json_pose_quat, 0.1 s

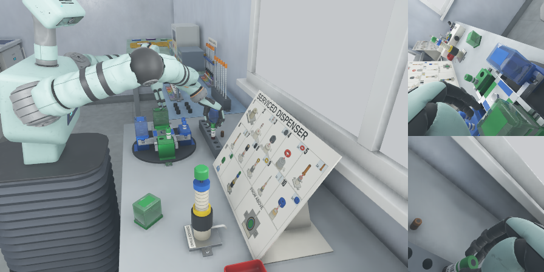R 602 -50 99, 0 0 -100, 96 -27 0, 14, tips 12 24 104, 18 50 105, 3 51 105. L 416 74 148, 17 2 -99, -9 100 1, 54, tips 12 -6 104, 18 -72 105, 3 -72 105. Base. Camera 384 -1005 544, 17 88 -45, 98 -19 -1
{"right": {"position": [0.602, -0.050, 0.099], "rotation": [0.000, -0.797, -0.604, 0.002], "gripper": 0.014, "thumb": [0.012, 0.024, 0.104], "index": [0.018, 0.050, 0.105], "middle": [0.003, 0.051, 0.105]}, "left": {"position": [0.416, 0.074, 0.148], "rotation": [0.085, -0.042, 0.995, 0.007], "gripper": 0.054, "thumb": [0.012, -0.006, 0.104], "index": [0.018, -0.072, 0.105], "middle": [0.003, -0.072, 0.105]}, "base": [0.000, 0.000, 0.000]}

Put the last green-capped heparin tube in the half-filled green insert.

{"right": {"position": [0.602, -0.051, 0.107], "gripper": 0.000, "thumb": [0.013, 0.032, 0.102], "index": [0.018, 0.046, 0.104], "middle": [0.003, 0.049, 0.105]}, "left": {"position": [0.451, 0.106, 0.164], "rotation": [0.071, -0.151, 0.986, 0.013], "gripper": 0.075, "thumb": [0.013, 0.004, 0.104], "index": [0.018, -0.084, 0.105], "middle": [0.003, -0.084, 0.105]}}
